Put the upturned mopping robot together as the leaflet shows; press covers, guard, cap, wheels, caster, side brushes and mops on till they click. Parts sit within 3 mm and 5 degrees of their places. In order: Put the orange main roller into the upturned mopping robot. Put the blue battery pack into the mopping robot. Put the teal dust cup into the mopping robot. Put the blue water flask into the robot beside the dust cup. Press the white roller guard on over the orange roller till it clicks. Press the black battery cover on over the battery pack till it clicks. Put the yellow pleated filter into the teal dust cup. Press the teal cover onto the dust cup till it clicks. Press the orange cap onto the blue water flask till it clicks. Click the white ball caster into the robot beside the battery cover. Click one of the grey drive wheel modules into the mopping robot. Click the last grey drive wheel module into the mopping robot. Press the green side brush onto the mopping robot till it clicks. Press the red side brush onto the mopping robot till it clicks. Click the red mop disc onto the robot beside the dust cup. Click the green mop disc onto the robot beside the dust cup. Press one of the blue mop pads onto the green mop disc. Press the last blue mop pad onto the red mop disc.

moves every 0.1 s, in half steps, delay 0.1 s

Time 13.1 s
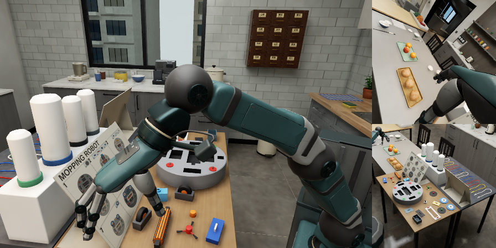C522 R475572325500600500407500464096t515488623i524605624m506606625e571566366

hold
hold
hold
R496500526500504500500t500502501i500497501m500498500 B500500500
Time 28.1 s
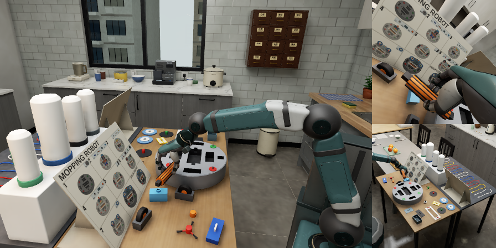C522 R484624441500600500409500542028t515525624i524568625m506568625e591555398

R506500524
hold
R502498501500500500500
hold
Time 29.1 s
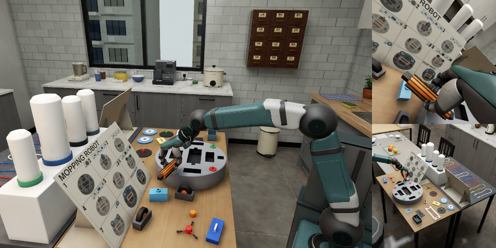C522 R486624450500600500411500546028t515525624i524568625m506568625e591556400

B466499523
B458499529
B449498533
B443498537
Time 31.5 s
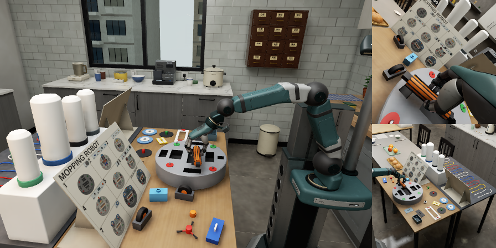C522 R513624476500600500400500501028t515525624i524568625m506568625e629556478

R493500557500510496500
R491504584501514493500
R491510593501514491500
R495520576501512493500
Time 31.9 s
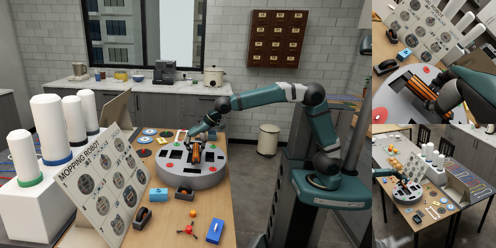C522 R513624483503600500400503506028t515525624i524568625m506568625e627557480

R499526550500508496500
R501520523
R500514511
R500508504
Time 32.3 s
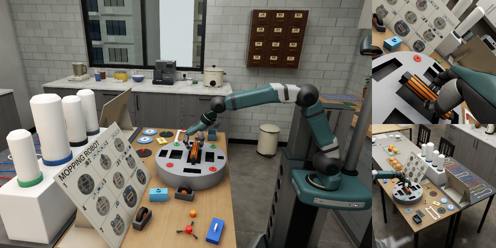C522 R512628496507600500401507513028t515525624i524568625m506568625e623559483

R501504502
hold
hold
R500500500
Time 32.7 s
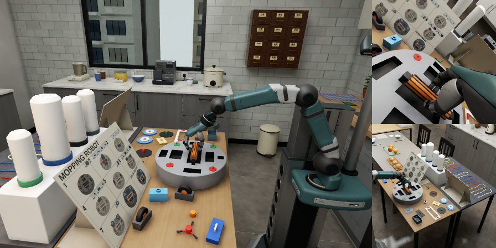C522 R512630497507600500401507513028t515525624i524568625m506568625e623559483

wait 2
R502502499501500508500
R504506498501502517500
R506508498502504525500
R505510496501504530500
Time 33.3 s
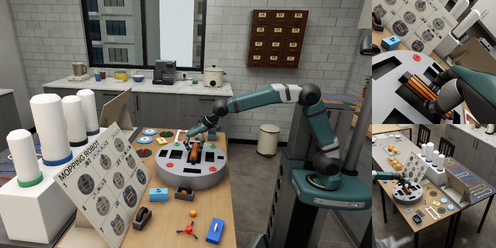C522 R512631497499600501401499514028t515525624i524568625m506568625e625558483

R505510496501504530500t501516496i499493499
R506510498500504526500
R502510499501502517500
R500508500
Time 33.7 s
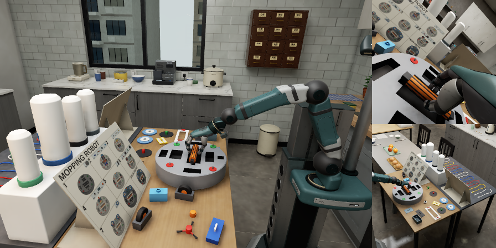C522 R512633496480598502403480517028t515525624i524568626m506568625e632555482

R499506503
R500504506
R503504503504496498500
R506504500508492499500
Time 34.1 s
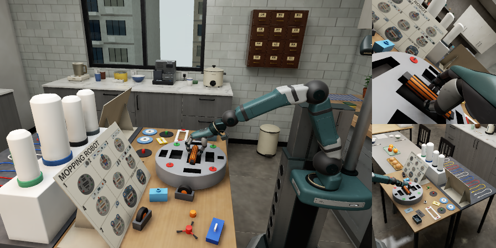C522 R512634497478598502404478516028t515525624i524568626m507568625e632555482

R506504500
R504504500502498499500
R504504500
hold
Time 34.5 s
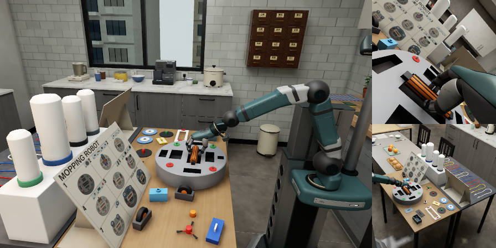C522 R513634497479598505403478512028t515525624i524568626m507568625e633555482

R502504499500500494500
R498504501498500486500
R494506502498500479500
R492506501496500474500
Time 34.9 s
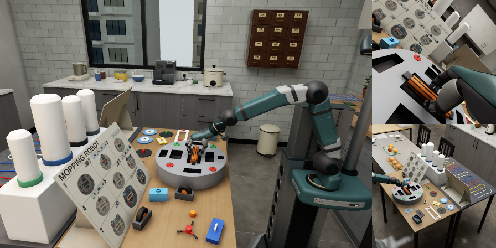C522 R513635496485599504402484512028t515525624i524568626m507569625e632555482

R490508502494500470500
R490508502496500469500
R494504500497500482500
R498500501500500494500
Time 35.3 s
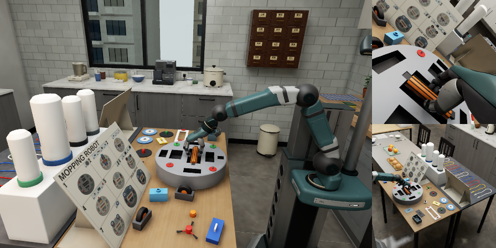C522 R512637496505600501401505512028t515525624i524568626m507568625e623559483

hold
R500500500500500500500
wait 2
Rt501512497i500494498m500495498
Rt500504499i500498499m500498499
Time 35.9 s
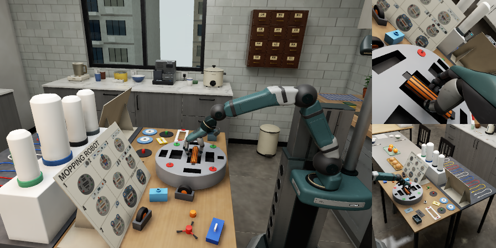C522 R512637496506600501401506512028t515525624i524568626m507568625e622559483

Rt500499500i500501500m500501500
Rt500497500i499503500m500503500
Rt500495500i499505500m500505500
Rt500495500i500506500m500507500
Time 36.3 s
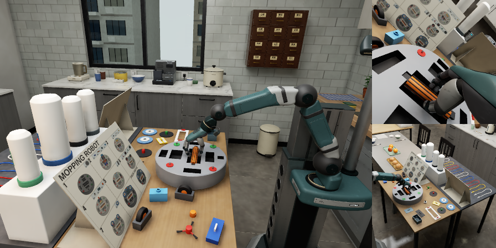C522 R512637497506600501401506513032t515523624i524570626m507569625e622559483

Rm500508501
R498500501m500508501
Ri501504500
Ri501505500m499508502
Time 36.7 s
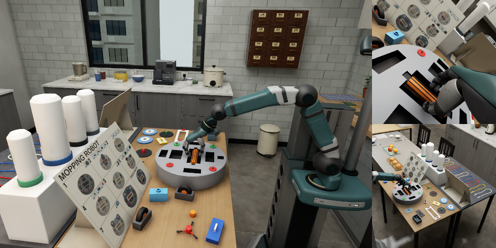C522 R512637497506600501401506513037t515521624i523572625m507572624e622559483

Rt500498501
Rt500497500
Ri500504501m500507502
R498500501t500504500i500498500m500499501
R503476501i500496500m500497501
R512454504500502500500i500495500m500496500
R537456511499504503500t500504500i500495500m500495500
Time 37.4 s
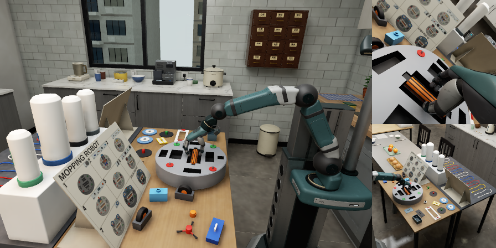C522 R512636497506600501401506513038t515521624i524573625m506574625e623559483

R552474515499506503500t500504500i500496500m500495500
R540490512t500504500i500496500m500495500
R515496505t500505499m500497499
Rt500501500m500498500
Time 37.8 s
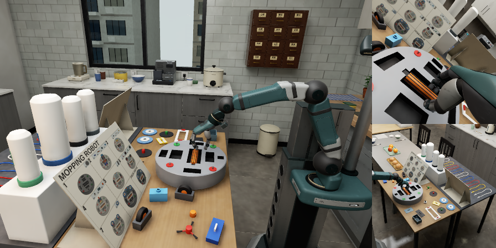C522 R520628499504600500401504516025t515527624i524567625m506567626e632555483

R498500501500500500500t500505499i500498499m500497499
Rt500498500i500499500m501500500
R500500500t500499500i500501500
Ri500501501 B504500499
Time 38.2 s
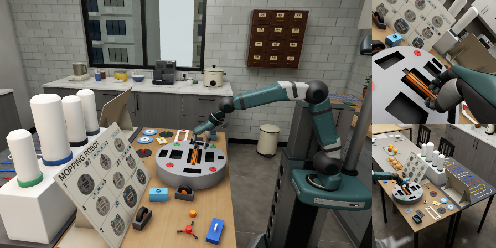C522 R520628499505600500401505516019t515530624i524564625m506564625e632555483

B512500498
B522500497
B532500497
B540500496
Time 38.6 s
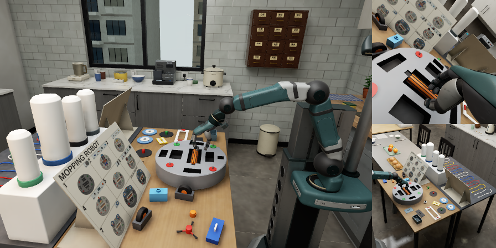C522 R520628495505600500401505516022t515528624i524565626m507566625e631555478

B547500495
B554500493
B560500492
B565499491
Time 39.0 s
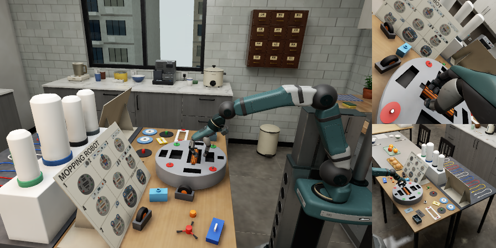C522 R517628479505600500402505518022t515528624i524565626m507566625e629555460

B569499490
B572499491
B573500492
B573499491
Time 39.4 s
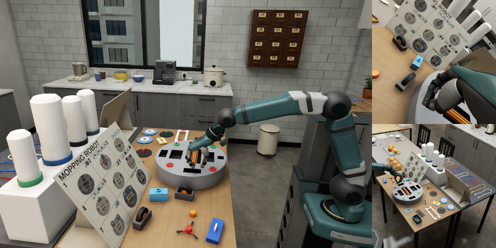C522 R514628458505600500402505520022t515528624i524565626m507566625e624555433

B572499490
B569499491
B566500493
B562500492
